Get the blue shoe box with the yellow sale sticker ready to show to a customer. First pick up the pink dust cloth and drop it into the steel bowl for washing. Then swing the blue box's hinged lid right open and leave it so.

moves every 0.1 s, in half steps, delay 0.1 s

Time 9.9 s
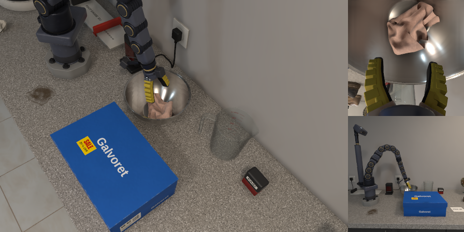C554 R500674401531593481552500585065e472581417

R500498500
hold
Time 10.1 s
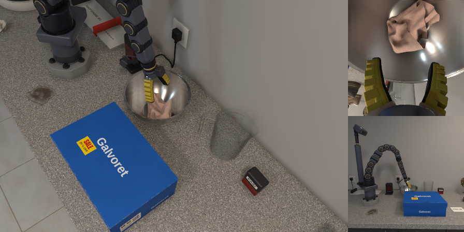C554 R500674401531593481552500585065e472581417

hold
R495488493501502498500
R489474485505502497500
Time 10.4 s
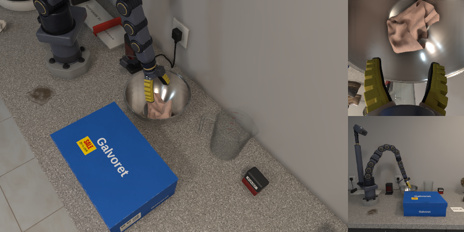C554 R500673400531593481552499585065e471580417

R481454476508502494500
R474438465512504492500
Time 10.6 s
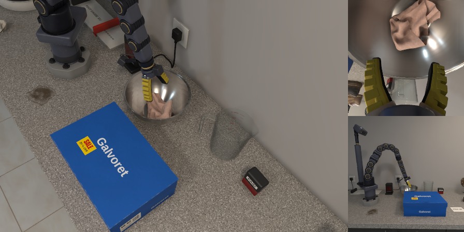C554 R498668398533593484553496585065e465577413

R467440456516506490500
R459452447517508489500
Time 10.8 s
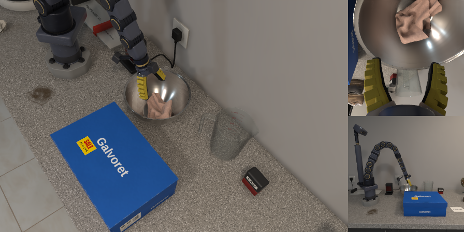C554 R495663394536593487554491584065e460574411

R451470437517508489500
R444488429520508488500
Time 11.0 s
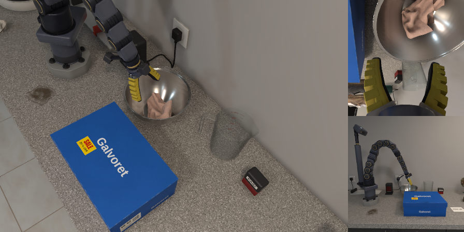C554 R490658388539592492556483581065e449571404

R440498426522508487500e403528429
R438502424520510486500
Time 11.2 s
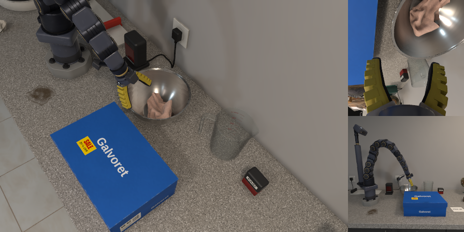C554 R482657378545589500558471577065e432575392

R440502423520510486500
R438504424522508487500
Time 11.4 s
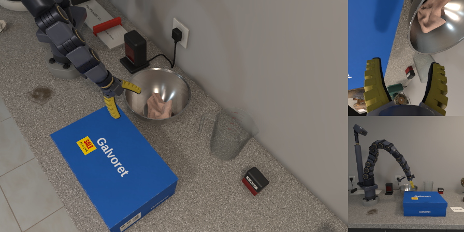C554 R476657372549587503558464573065e427576388

R438504424522508487500
R437504423522510487500
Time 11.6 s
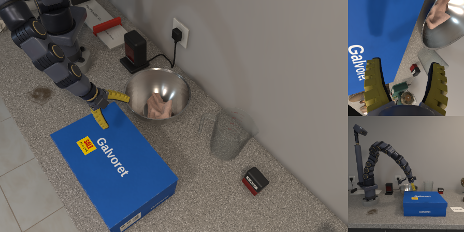C554 R468657361555583510558453566065e415584381

R437506423522510487500e473538461
R438506424520510488500e488532453
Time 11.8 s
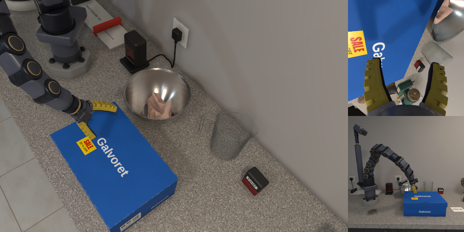C554 R460658352560579515558445560065e411588377

R441508427519508487500e496536446
R444512429519508487500e492548444
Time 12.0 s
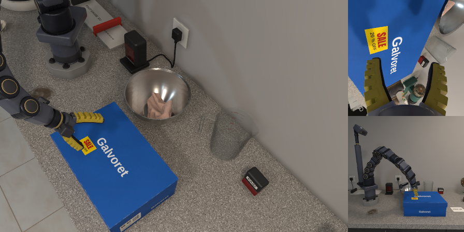C554 R453659344564574519557437554065e410592371

R451524437517508489500e496564449
R460532448515506489500
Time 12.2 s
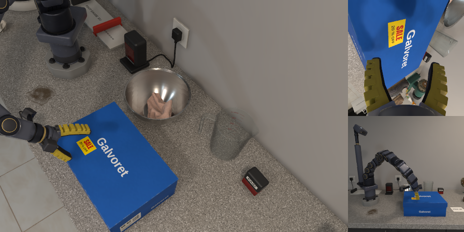C554 R448661337568570522555431547065e409599365

R473530464509504492500
R483522480505504497500
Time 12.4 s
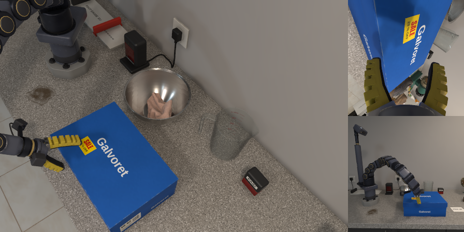C554 R444664333571566524553428544065e410607362

R492512491e492512491
hold
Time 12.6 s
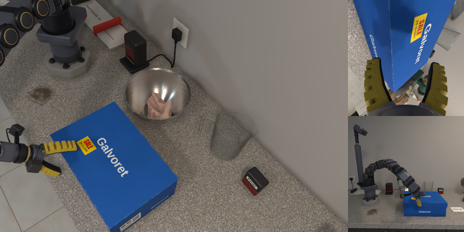C554 R443666332571566524553427543065e409609361

hold
hold
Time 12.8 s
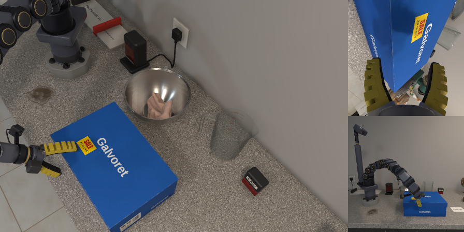C554 R443666332571566524553427543065e409609361

R502508501
R506518502
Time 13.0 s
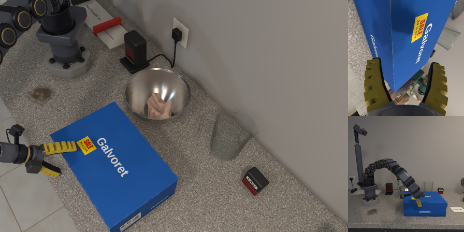C554 R443666332571566524553427543065e409609361

R512530508
R514540512
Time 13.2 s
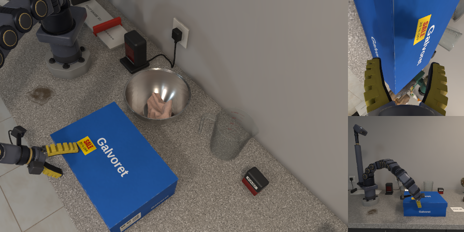C554 R445670333571566524553427543065e410611361

R515540513
R515536513
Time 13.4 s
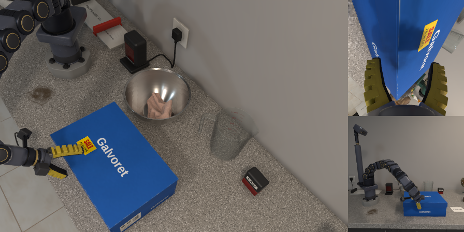C554 R446674334571566524553427543065e411613361

R515524513
R515514513
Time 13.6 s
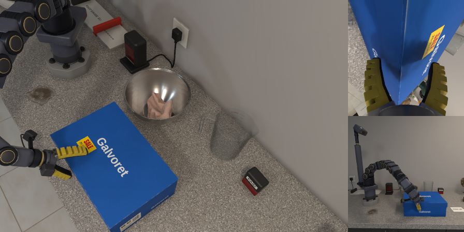C554 R448677335571566523553427543065e412614361

R512506510
R509502508
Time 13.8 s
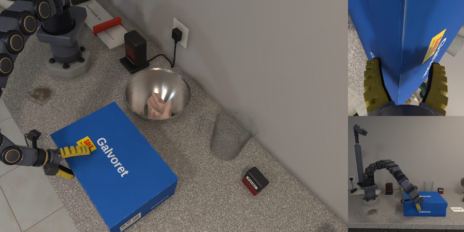C554 R449678336571566523554427543066e412614361

hold
hold
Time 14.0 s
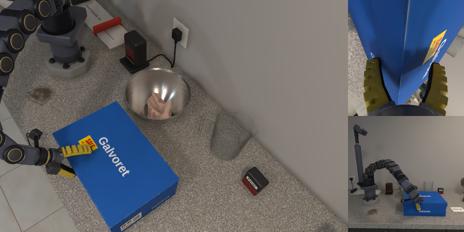C554 R450678337571566524554427543066e412614361

hold
R503496500
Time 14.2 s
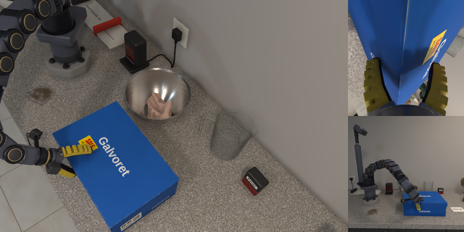C554 R450678337571566524554427543066e412614361

R503490500
R501478498
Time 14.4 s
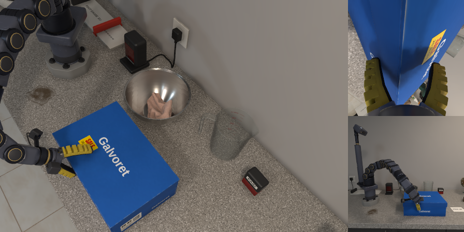C554 R450677337571566524554427543067e412613361

R498468499
R500460500
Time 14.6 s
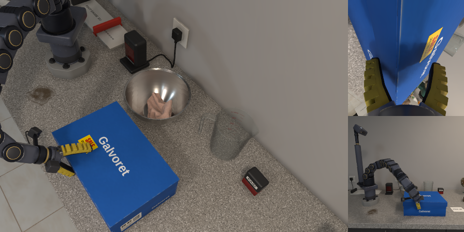C554 R450673337571566523554427543066e412610362

R503454500
R504448501499500502500
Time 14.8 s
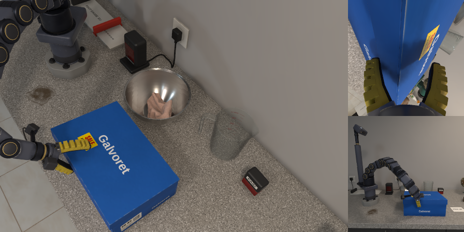C554 R450669337571566523554427543066e411606363

R509440505496498505500
R512436510495498506500
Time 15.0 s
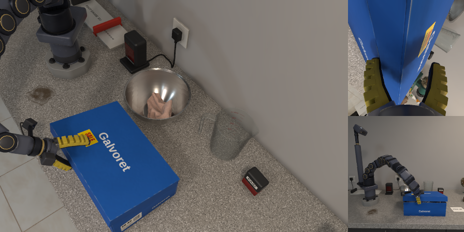C554 R450664337570567523555429544066e411604363

R518434513492500509500
R523434517490500515500
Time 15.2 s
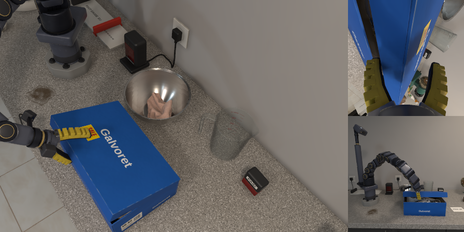C554 R452657338568570521557431546065e411597366

R529432525487500518500
R538432529482500521500
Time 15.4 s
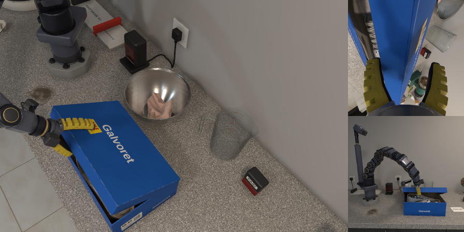C554 R455647341562577517562439549065e413583371

R546434536481498523500
R552440541479498524500
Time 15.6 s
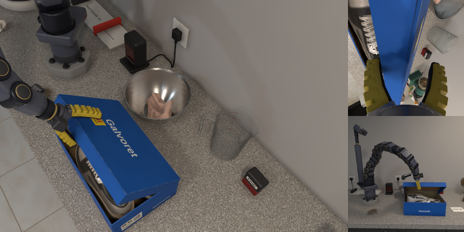C554 R460640345555583511567449554065e417574377

R555448544478500526500
R558458549480500527500
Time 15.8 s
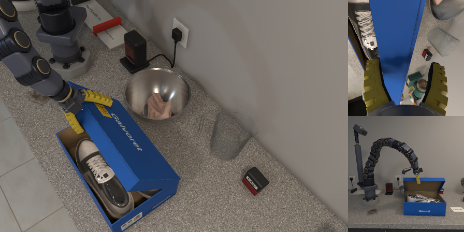C554 R465635348548588505571458557065e420569381

R564466551480500527500
R567476554478500526500e601462585
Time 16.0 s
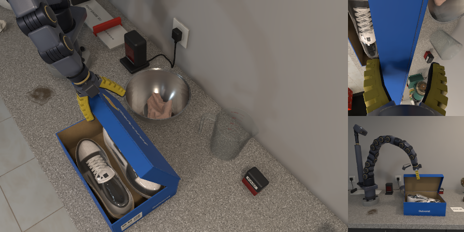C554 R473630355536593496575474560065e434559393

R568484555478500526500
R568496555481500526500
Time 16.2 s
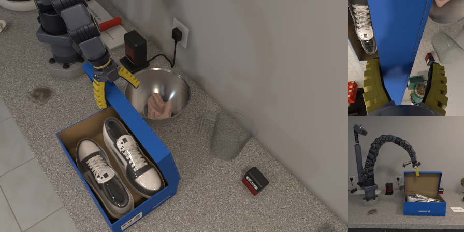C554 R481628361526596487578487562065e446556403

R570506557483500523500
R568516555483500520500
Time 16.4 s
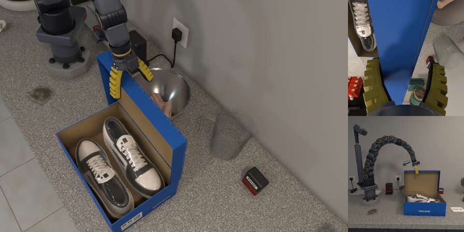C554 R488628368517597481578499562065e456557412

R567522554483498520500
R565532553483498520500
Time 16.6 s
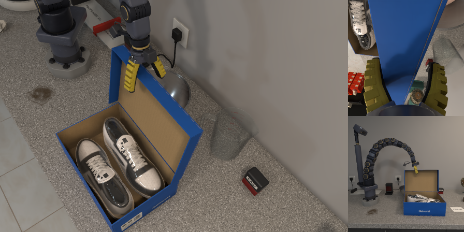C554 R494630372511596476578506562065e461558416

R564538549483500520500
R558544543485500518500
